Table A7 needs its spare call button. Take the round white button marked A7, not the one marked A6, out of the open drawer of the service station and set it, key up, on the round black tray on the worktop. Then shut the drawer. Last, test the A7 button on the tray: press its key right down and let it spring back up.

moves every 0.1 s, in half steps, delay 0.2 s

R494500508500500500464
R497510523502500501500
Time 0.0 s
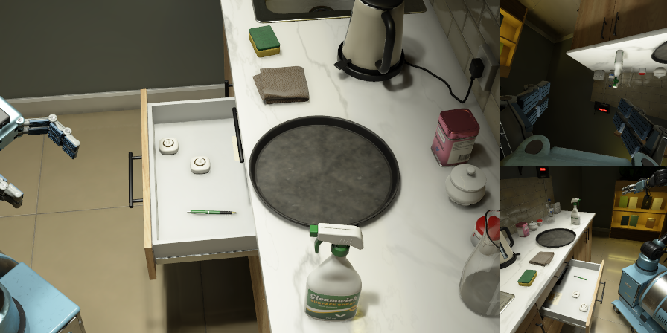C548 R418733451576539448557497582120

R501520533507502499500
R507534549514506497500
R513548566521508496500
R518558581527508494500
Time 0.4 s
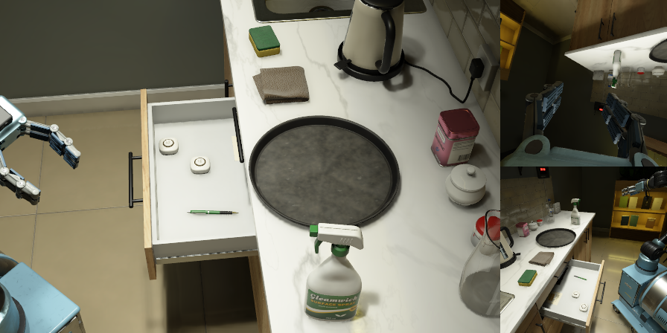C548 R419736454576540449558493581083

R519564588531510494500
R521568589534512493500
R521568589535512493500
R520566585535512493500
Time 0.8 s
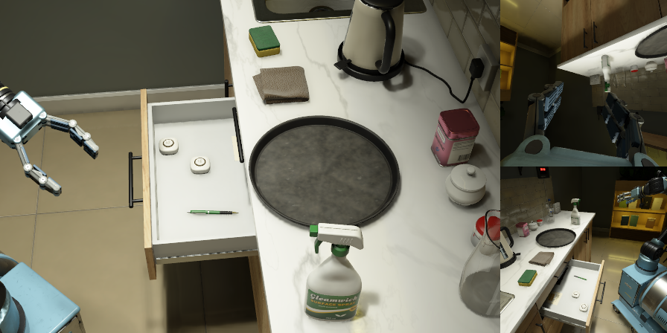C548 R423748470575545452563475574083

R519564584536514496500
R518560580536514496500
R519558578536514496500
R517558577535516495500
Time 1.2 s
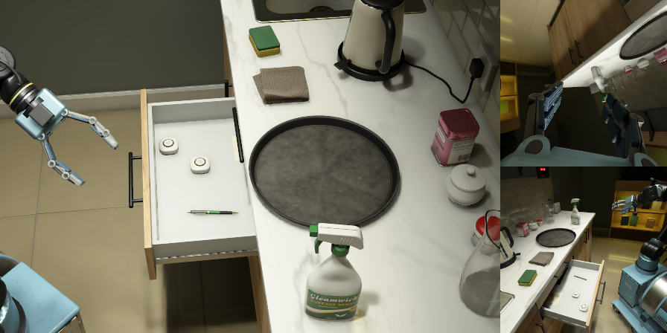C548 R428762487573552456567454558083

R517556577534516497500
R516556574534516497500
R517556572536516498500
R517554572534518497500
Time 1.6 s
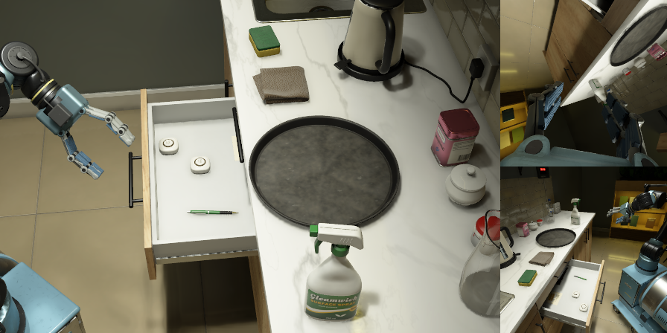C548 R432774502571559461571440537083

R516552570533518499500
R516552570533518499500
R516552570533518499500
R516552570532520501500
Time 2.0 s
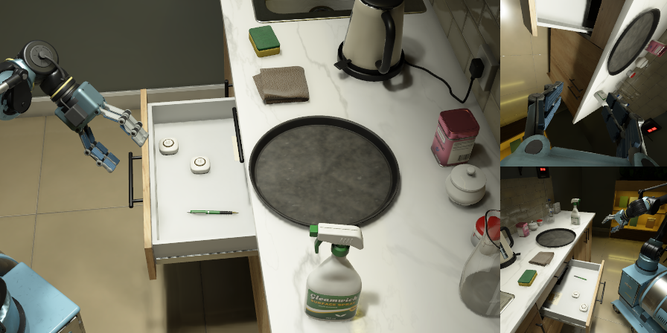C548 R436785516567566467572432511083

R516552570532520501500
R516552570532520503500
R515552567532522503500
R515552567532522503500
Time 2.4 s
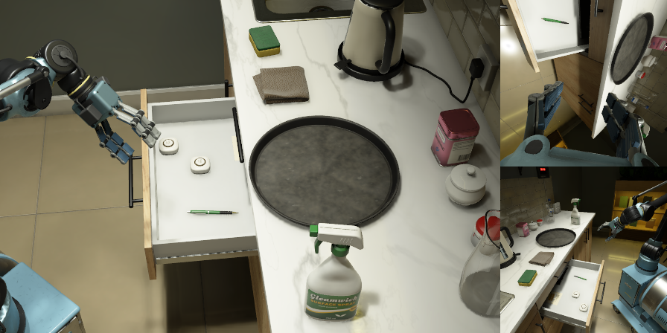C548 R441798532563573474571432481083

R516554570530522502500
R516554570529524504500
R518554571531524504500
R518554571531524504500
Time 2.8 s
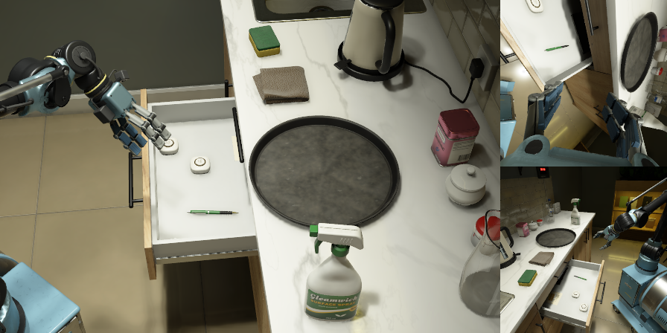C548 R444808544559578479567438458083

R517554572528524505500
R517556572525524506500
R517558572527526507500
R518560571527526507500
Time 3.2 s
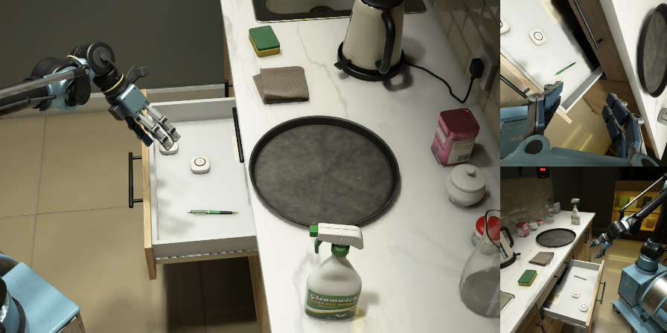C548 R448819559553583485558451435083

R520562570525526506500
R520568570525528508500
R521572568525528508500
R523578564524528510500
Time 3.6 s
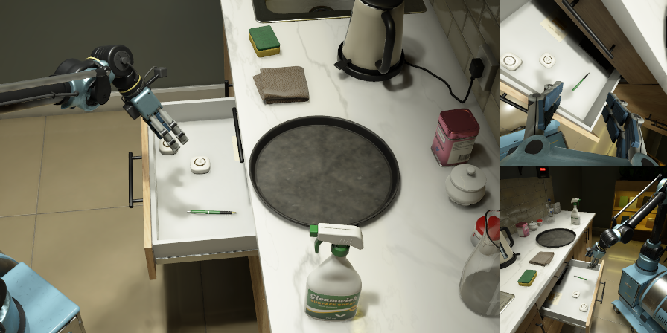C548 R453833574547588491545467417083

R525582563524528510500
R526588561522528509500
R526590557519526510500
R525588550518522510500
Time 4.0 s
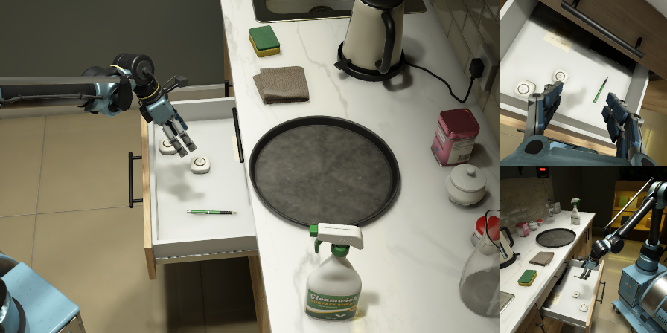C548 R458850587540591497528485405083

R523580542514520508500
R519564532510516507500
R512546523507510505500
R505524513506506502500
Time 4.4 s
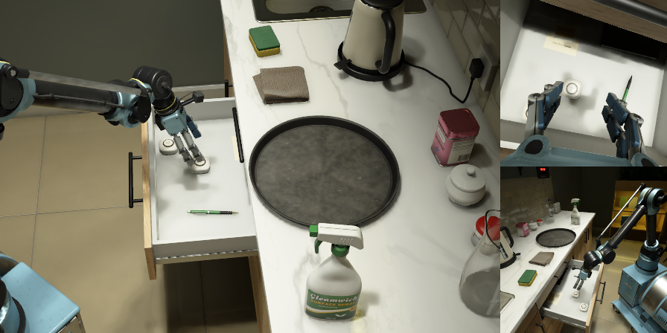C548 R464867597535594501512497401083

R499508506502502501500
hold
hold
hold
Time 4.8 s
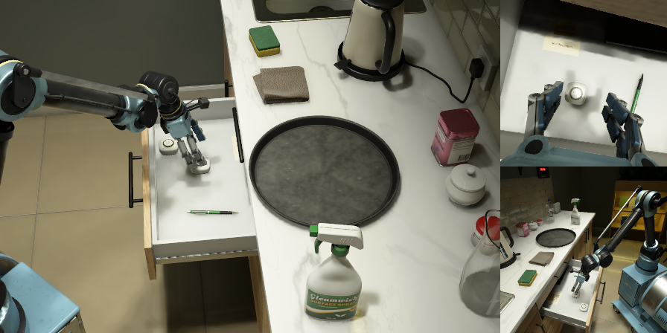C548 R465872599533594503508500400083

hold
hold
R497498501
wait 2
R498500504
R498512510
R496524514
R499536517
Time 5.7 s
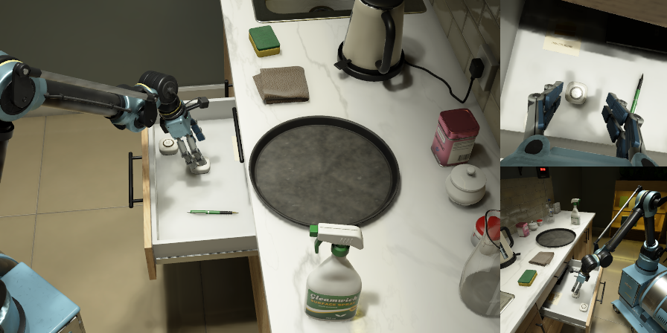C548 R465872599533594503509500400083

R501542518
R505544513
R508540506
R510532502
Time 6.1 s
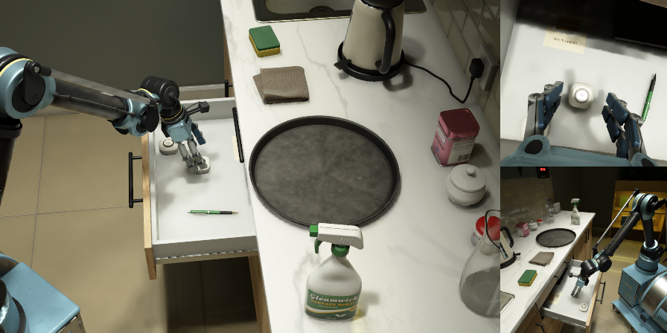C548 R465880603533594503509500400083

R507524503
R504514502
hold
hold
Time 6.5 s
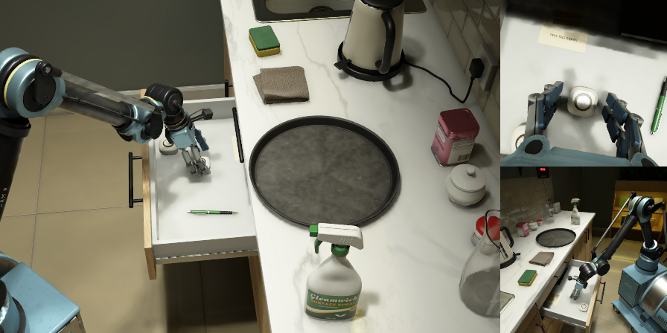C548 R467887603533594503509500400083

R497498501500500500461
hold
hold
hold
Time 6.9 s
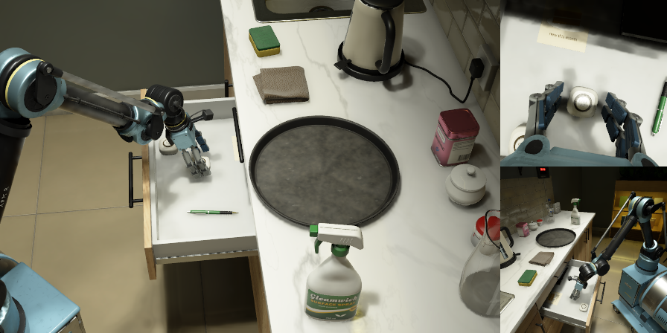C548 R467887603533594503509500400075

hold
hold
R499496502
R495484502
R487468499
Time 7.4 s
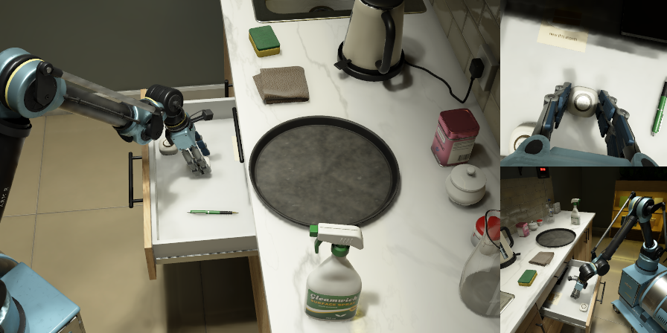C548 R467887603533594503509500400056

R479446498
R475430498
R472422499
R474426500
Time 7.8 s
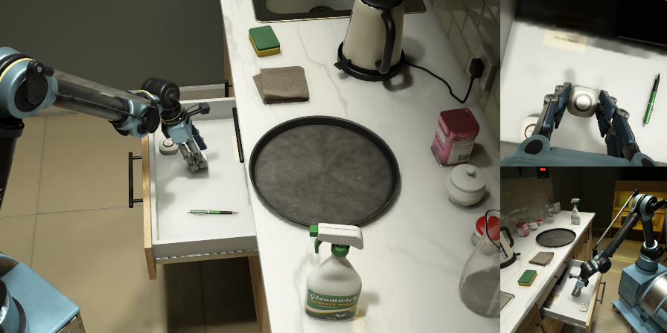C548 R464879603533594503509500400056

R478440500
R485456500
R491476501
hold
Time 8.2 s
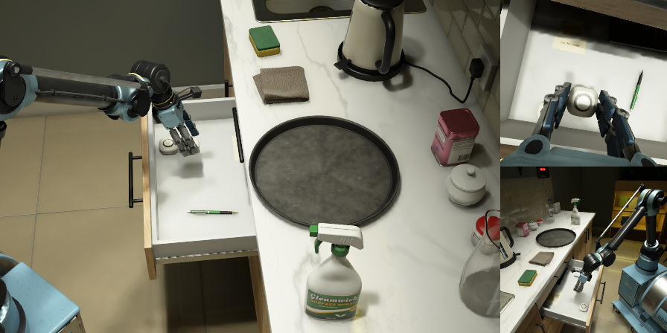C548 R460865602533594502509500400056

hold
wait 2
R505482493
R513462484500498500500
R524438473
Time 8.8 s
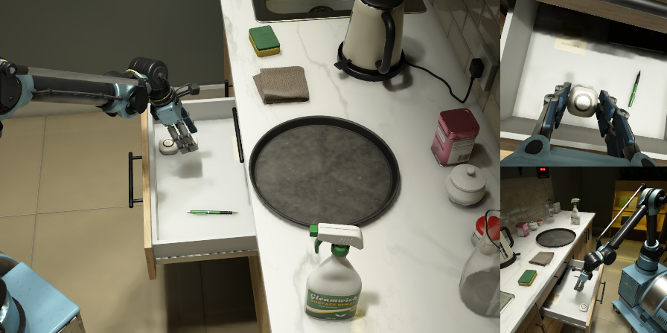C548 R459863602533594503509500400056

R532422466500496500500
R537408459500496500500
R538402457501496498500
R540400456499494497500
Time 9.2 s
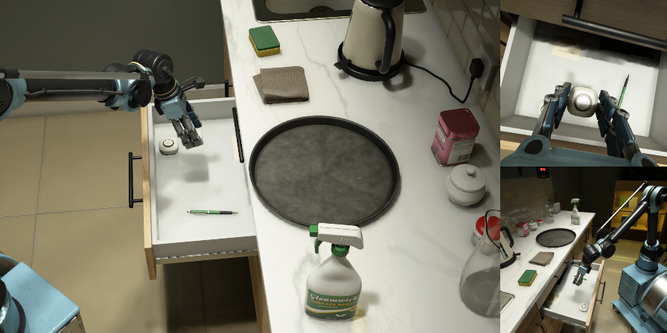C548 R464852597532595503510500401056

R540400456499494497500
R542400457501494498500
R541400454501494498500
R546404454499494497500
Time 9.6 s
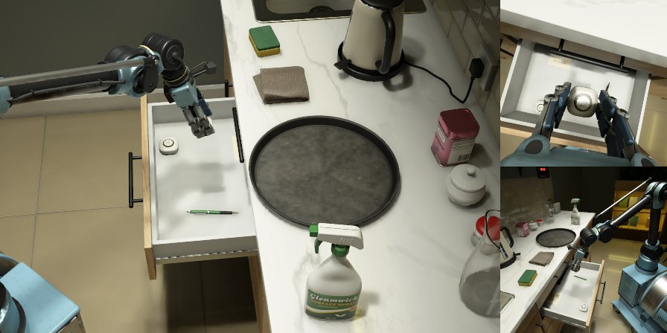C548 R472832588532595505514500401056

R551410452499494497500
R562422446498494499500
R571436441498494499500
R583456438501494498500
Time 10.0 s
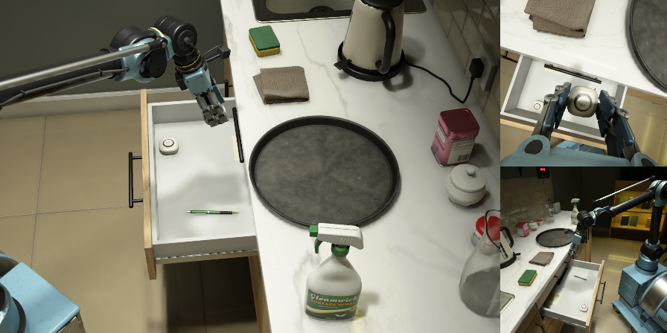C548 R482812578532594506519500402056

R590474436501494498500
R595492436499494497500
R595502436499494497500
R596504437499494497500
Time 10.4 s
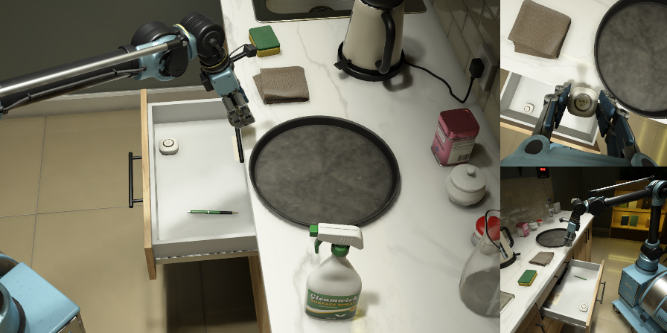C548 R498802565531595509523501403056

R596504437498494499500
R596506439498496499500
R594506438498496499500
R591506439499496497500
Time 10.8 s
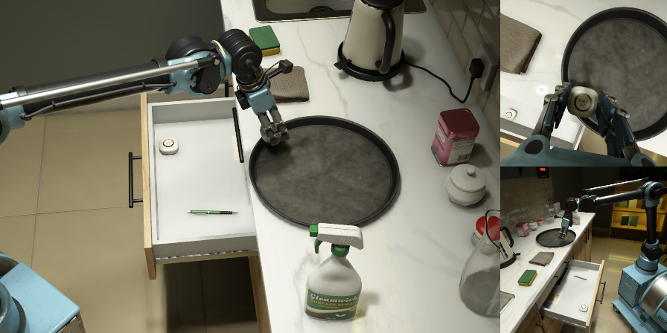C548 R518803552531594510528500404056

R587508444499496497500
R569524455
R548538468
R528540481
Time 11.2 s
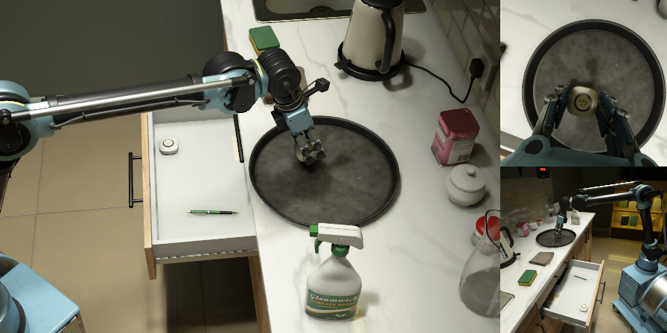C548 R538804539531594510531500405056

R515532491500500500500
R504522500
R500516500
hold
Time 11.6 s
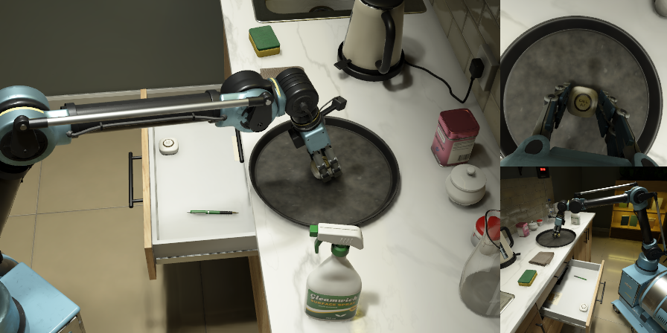C548 R545813534532594511531500405056

hold
hold
R497498501
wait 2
R499498502
R499498502500500500528
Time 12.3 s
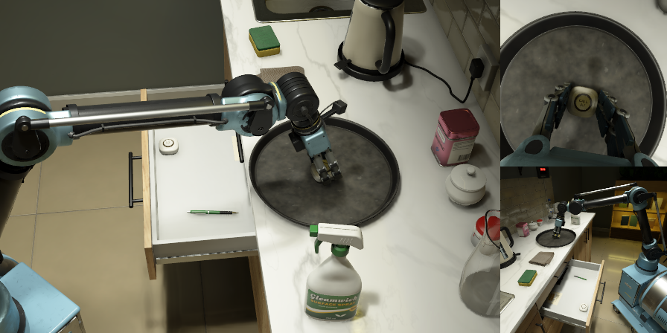C548 R545814533532594511531500405056

hold
hold
hold
hold
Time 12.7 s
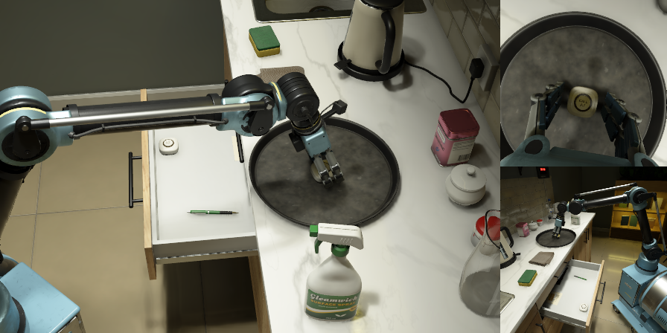C548 R545814533531594511531500405084

R494486504
R489470506
R476450511
R462436517
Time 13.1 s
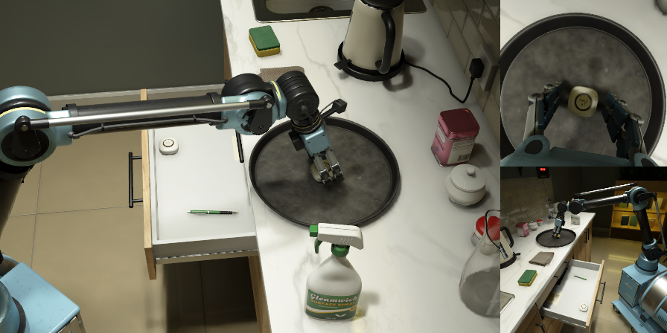C548 R545812534531594511531500405084

R439440526
R418460535501500498460
R401478543501498498460
R396486545501498498460
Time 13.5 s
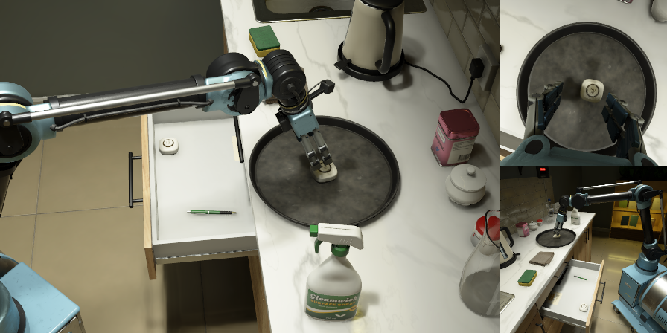C548 R536801537532594510531500405084

R394490544501498498460
R392492543501498498461
R392498545
R392504543
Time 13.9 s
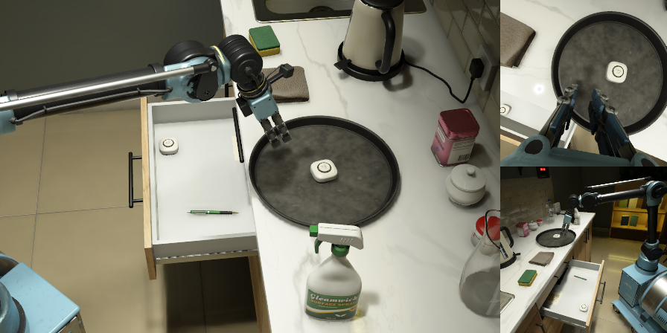C548 R511799547534593511533500405004

R393512542500498500500
R394520540501498498500
R395530538
R396536534503498499500
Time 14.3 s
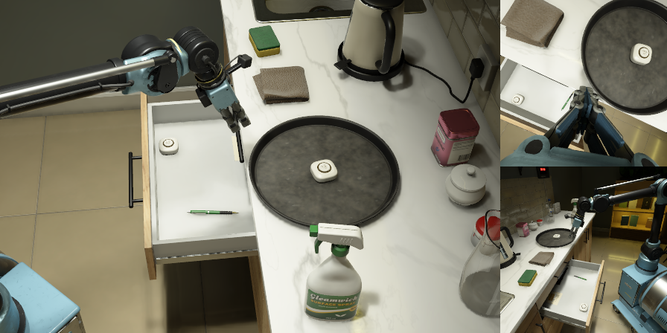C548 R492801555535593512533499406000

R400544531
R401552529
R402556530500498500500
R403556528501498498500
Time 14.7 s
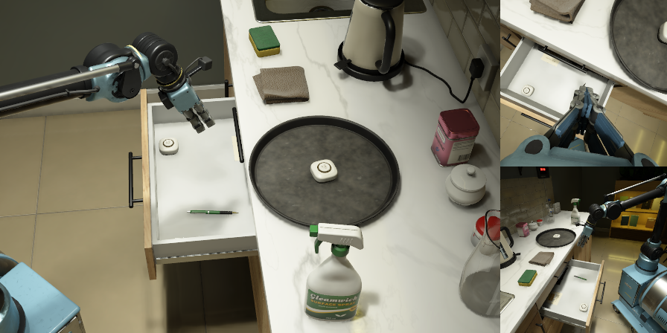C548 R469811562536592513534500406000

R403556528503498499500
R403556528
R403556528502498501500
R403556528500498500500
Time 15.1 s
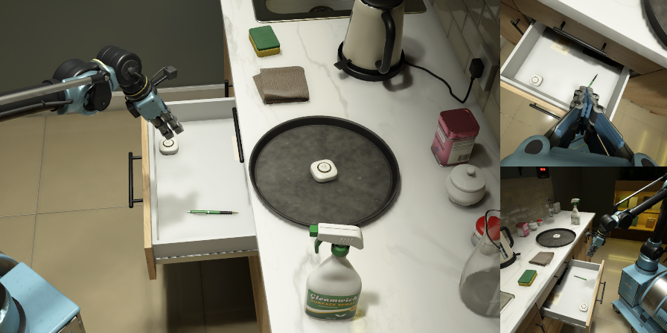C548 R452821567538591514535500406000

R403558528500498500500
R405558529500498500500
R403558528502498501500
R403558528
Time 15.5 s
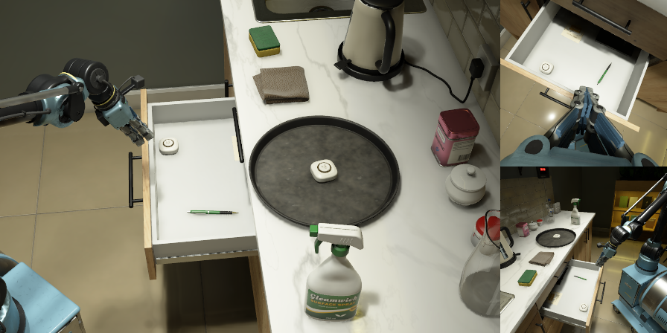C548 R432833572539591514536499407000

R408562528
R415570527500498500500
R427584523
R440596518
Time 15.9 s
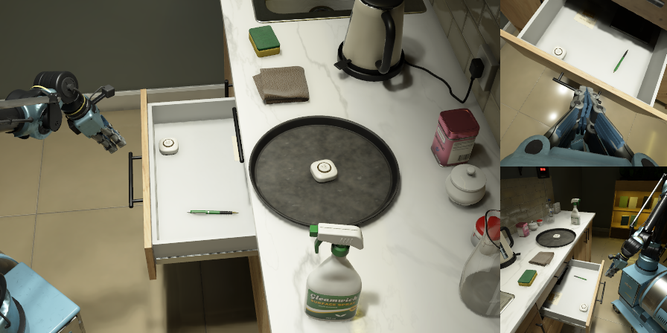C548 R413846578540590515536500407000

R460604511
R477610508
R488610503
R493604501
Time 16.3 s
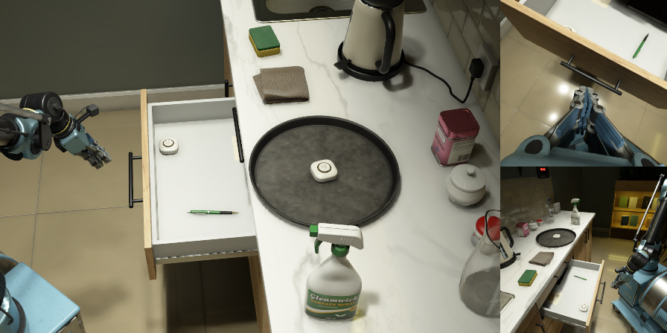C548 R402869581541590516537500407000

R506582501
R522558505
R537530505
R550510506
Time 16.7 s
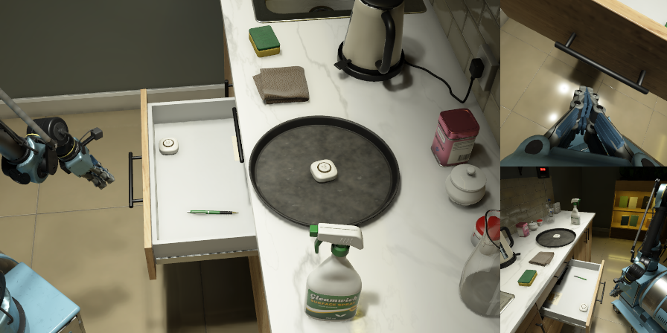C548 R402886581540590516537500407000

R551500507
R545500506
R551500507
R568498509
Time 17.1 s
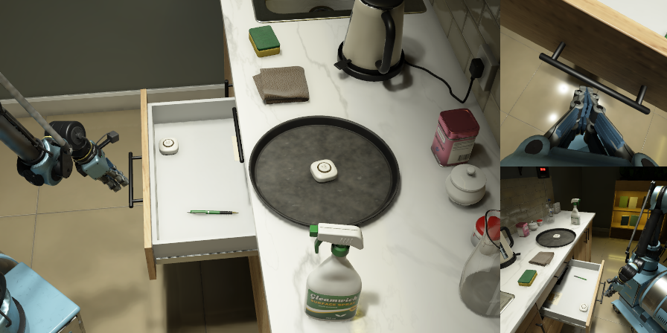C548 R412889582539591516537500407000

R589498512
R601498513
R607498513
R607498513
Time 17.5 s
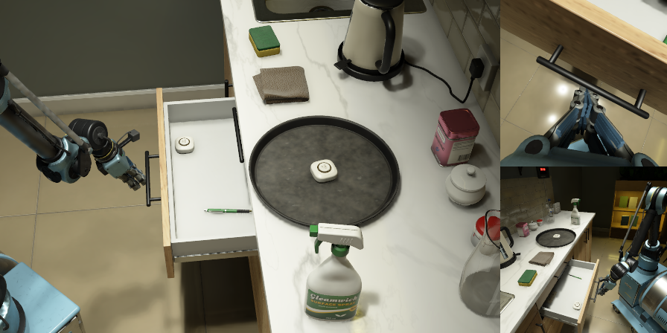C548 R427889584539591516537500407000

R607498515
R605498514
R605498514
R606498512
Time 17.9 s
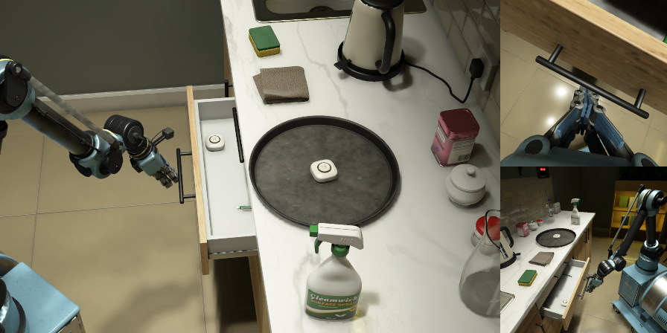C548 R450889587539591516537500407000

R601498513
R597498513
R579496509
R560498508
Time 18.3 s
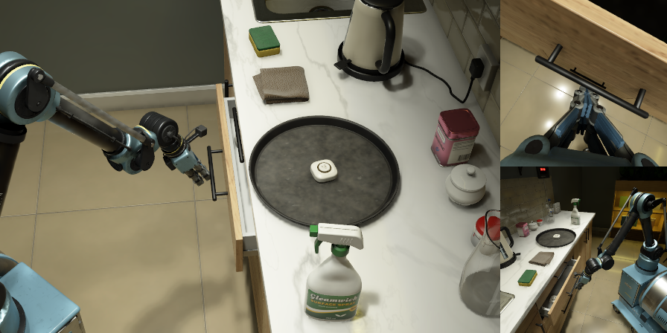C548 R471889589539591516537500407000

R541498506
R532500507
R520498504
hold
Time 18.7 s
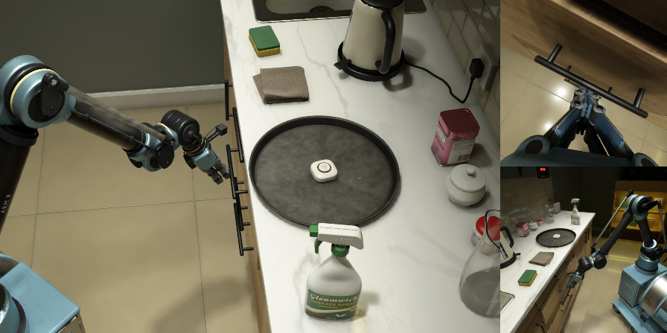C548 R483889591539591516537500407000

hold
hold
R487484499
R473464497
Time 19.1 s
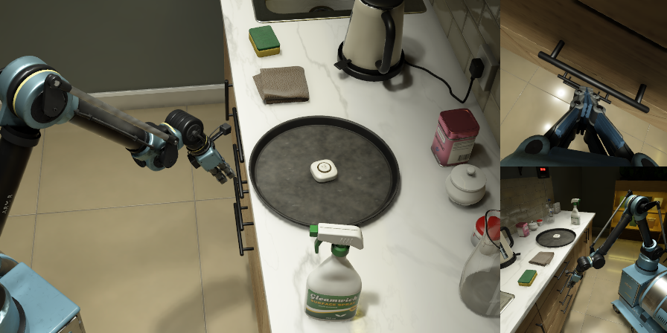C548 R485889591540590516537500407000

R462436492
R462418486
R475400476500502500500
R491392470
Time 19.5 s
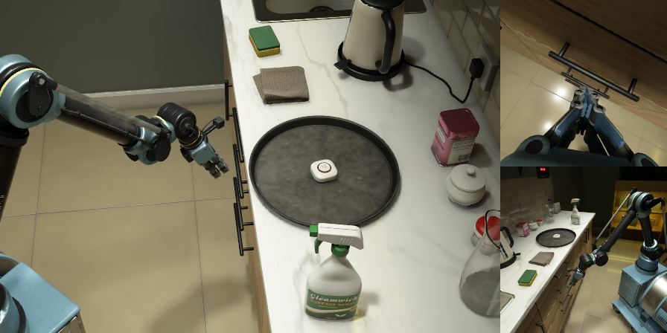C548 R480879589540590516537500407000

R502390464
R507390464500500500500
R509388463500502500500
R509388463
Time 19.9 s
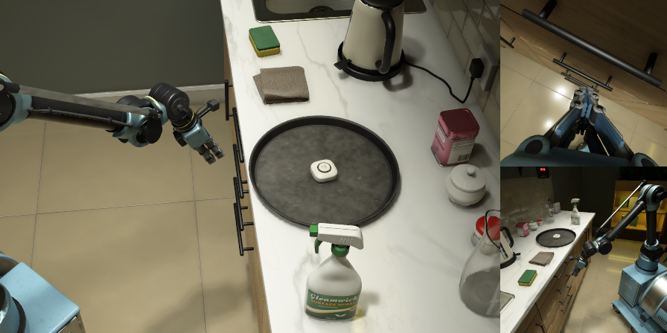C548 R478855582539591515536500407000

R508390462
R508390460500502500500
R509388463
R511388463
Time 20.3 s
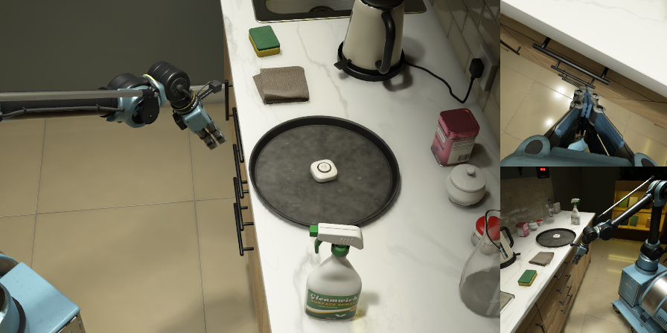C548 R480835574539591515535500406000

R517392460499502497500
R528398455
R549412451500502500500
R571430450500502500500
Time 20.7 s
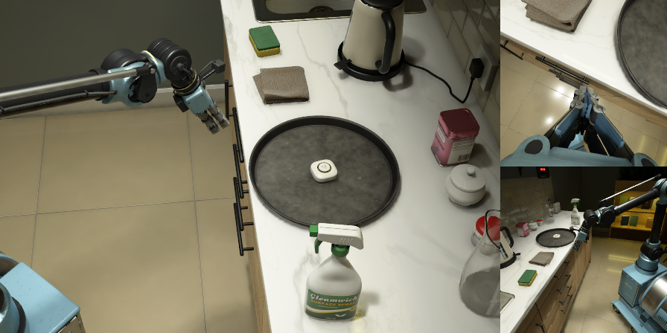C548 R483812566539591514534500406000

R591458450
R601480452
R606494454500502500500
R606498454498504499500
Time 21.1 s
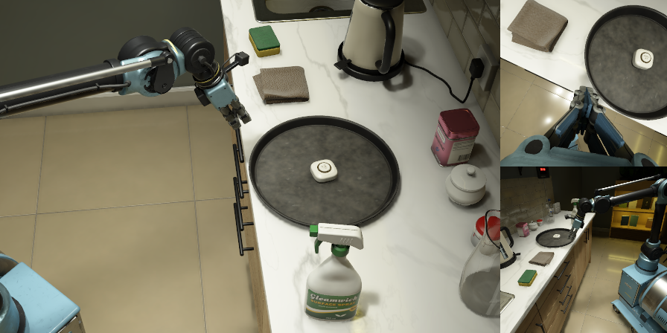C548 R498800555538591514534500406000

R608502455
R608504455
R608504455
R605504458
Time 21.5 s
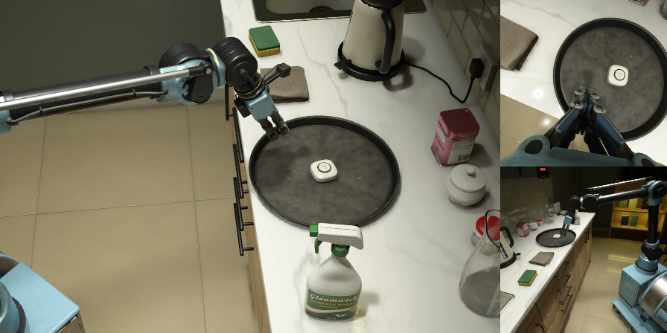C548 R520800546538592513532500405000

R593510461
R579518468
R555520478501502498500
R536520487
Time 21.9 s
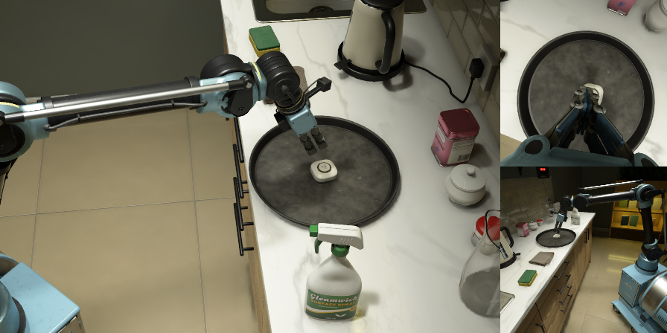C548 R543802536538592513532500405000

R515510495
hold
hold
R499498502
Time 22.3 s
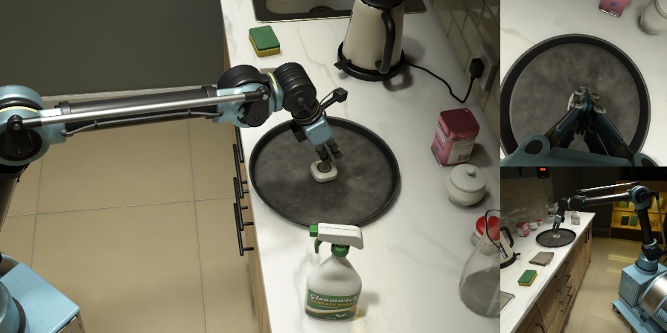C548 R548805534539591513531500405000

hold
R500504500
R498508499
R499510502
R499508502
